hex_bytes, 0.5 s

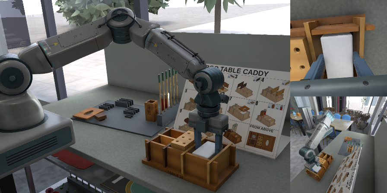R 163 465 828, -1 100 0, 76 1 -65, 57. Base. Camera 1345, -2 32 95, 100 7 0

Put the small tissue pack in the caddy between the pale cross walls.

80080186B80080080080C800800800
